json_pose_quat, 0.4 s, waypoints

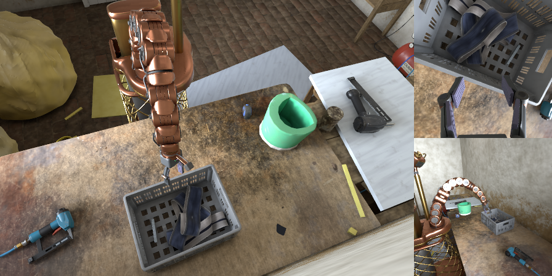R 667 -51 230, 33 -6 -94, 49 -85 22, 66. Camera 1072 -103 1236, -46 20 -87, 34 94 4
{"arm": {"position": [0.667, -0.051, 0.230], "rotation": [0.073, 0.949, 0.268, 0.153], "gripper": 0.066}}

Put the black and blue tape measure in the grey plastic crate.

{"arm": {"position": [0.583, 0.063, 0.225], "rotation": [0.095, 0.865, 0.478, 0.122]}}
